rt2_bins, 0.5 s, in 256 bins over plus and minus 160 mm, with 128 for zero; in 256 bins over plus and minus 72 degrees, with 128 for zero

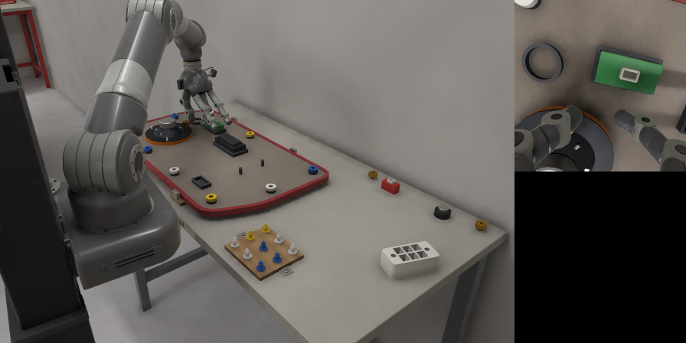R 481 589 940, 1 1 -100, 28 -96 -1, 35, tips 0 -33 177, 30 125 157, 0 26 178, -30 124 157. Base. Camera -53 -757 1516, 43 76 -48, 86 -50 -2

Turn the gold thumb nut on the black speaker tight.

0 104 133 128 128 128 128 209 128 130 127 128 128 128 128 128 128 128 128 128 128 128 128
